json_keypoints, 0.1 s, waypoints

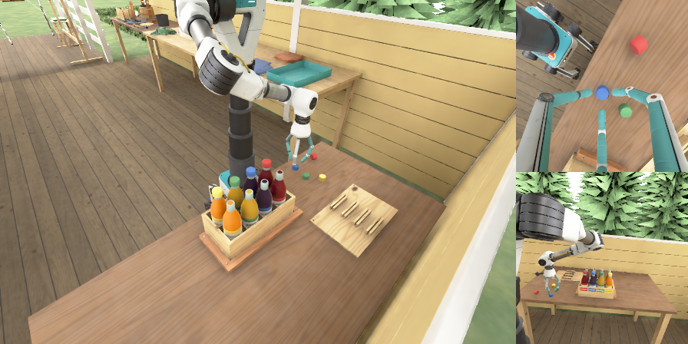R 404 49 47, 0 0 -100, 99 13 0, 45, tips 0 -29 200, 25 14 199, -25 14 199. Base. Camera 1005 -591 721, -62 44 -66, 57 82 2
{"arm": {"points": [404.3, 49.5, 166.9, 372.3, 45.0, 46.9, 436.4, 53.3, 46.9], "thumb": [0.0, -28.9, 199.7], "index": [24.8, 14.3, 199.4], "middle": [-24.9, 14.3, 199.2]}, "base": [0.0, 0.0, 0.000]}

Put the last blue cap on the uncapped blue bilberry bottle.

{"arm": {"points": [402.5, 52.6, 161.0, 370.9, 48.8, 40.9, 435.0, 57.2, 41.1], "index": [24.4, 15.0, 199.6], "middle": [-25.0, 14.2, 199.2]}, "base": [0.1, 0.4, 0.000]}
